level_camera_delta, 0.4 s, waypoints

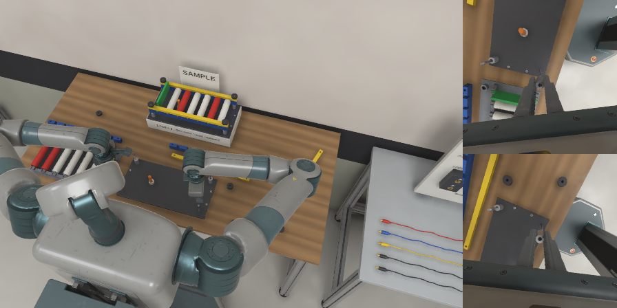R -101 1286 594, 1 100 0, -2 0 -100, 17. L -422 1304 680, 0 100 0, 12 0 -99, 17. Base. Camera 2235, 1 86 52, 100 -1 0

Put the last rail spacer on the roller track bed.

R483516494499500501483 L500500500500500500483 B500500500
